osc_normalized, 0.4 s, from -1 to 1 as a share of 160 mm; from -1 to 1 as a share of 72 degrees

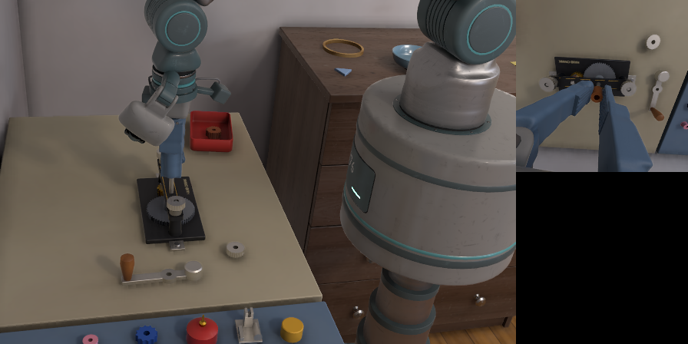R 508 102 102, -1 -3 -100, 12 99 -3, 16. Base. Camera 523 991 652, -15 -84 -52, -99 11 10

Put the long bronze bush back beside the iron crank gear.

[0.005, -0.003, -0.018, 0.000, 0.000, 0.000, 0.78, 0.000, 0.000, 0.000]
